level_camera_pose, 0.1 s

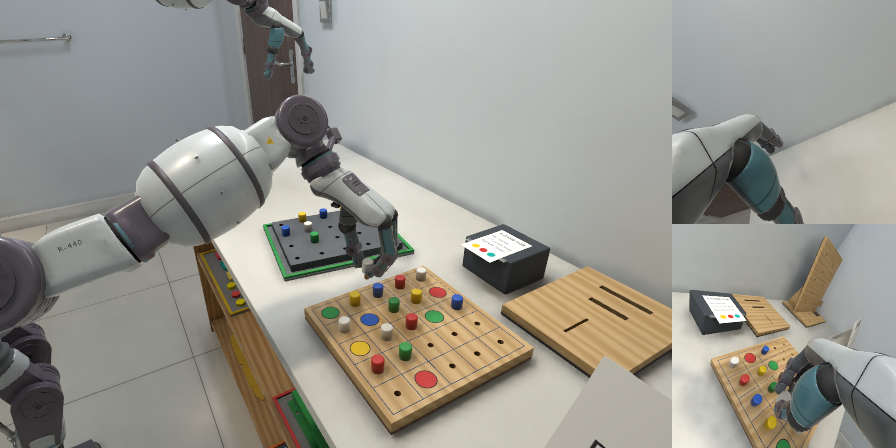R 41 398 615, -1 100 1, 83 1 -56, 9, tips 22 45 152, 34 74 154, 9 74 154. L -139 172 1278, 0 100 0, -77 0 -64, 119, tips 22 14 152, 30 -130 154, 6 -130 154. Camera 512, -1 47 88, 100 3 0
R510599404499600501583501444009t500500500i500500500m500500500 L465543569500600500423500436119t500500500i500500500m500500500

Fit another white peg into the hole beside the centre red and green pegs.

R520600393500600501581501441000t501518494i499493498m500491496
